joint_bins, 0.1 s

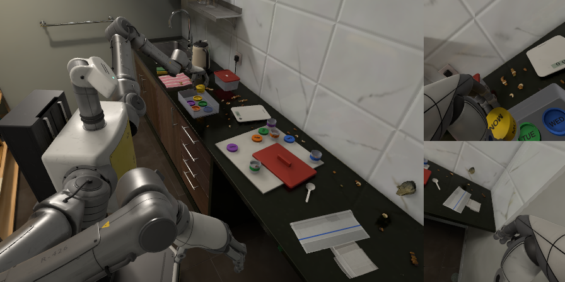R joints 76 122 -49 124 -73 70 -150, 402 -379 316, 0 0 -100, 100 0 0, 104, tips 9 -10 133, 25 112 135, 6 113 135, -11 113 131. L joints 42 131 -91 108 61 -5 62, 354 796 123, 10 7 -99, -84 -52 -12, 50, tips 13 -16 134, 26 -81 135, 7 -82 135, -11 -46 60. Torso joints 601. Base. Camera 389 -676 855, 3 79 -61, 100 0 4

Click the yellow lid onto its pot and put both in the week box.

128 128 128 128 128 128 128 255 128 128 128 128 128 128 128 128 128 128 128 128 138 125 118 122 125 126 133 84 128 128 128 128 128 128 128 128 128 128 128 128 128 128 128 128
